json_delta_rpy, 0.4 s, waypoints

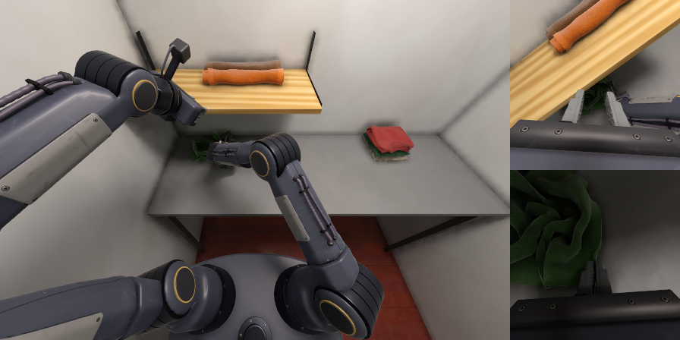R 603 122 818, 53 -9 -84, -17 -99 -1, 3. L 458 156 1218, 78 -14 -61, -48 -76 -44, 33. Base. Head 0 52. Camera 46 1 1468, 61 0 -79, 0 -100 0

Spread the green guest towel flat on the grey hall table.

{"right": {"position": {"x": -24.7, "y": -4.1, "z": 3.3}, "rotation": {"roll": 0.2, "pitch": 0.5, "yaw": -0.3}, "grip": 0.00}, "left": {"position": {"x": 0.0, "y": -0.2, "z": 0.1}, "rotation": {"roll": 0.1, "pitch": 0.2, "yaw": -0.1}}, "base": {"forward": 0.5, "left": 0.0, "turn_left": 0.0}, "head": {"pan": 0.2, "tilt": -0.1}}
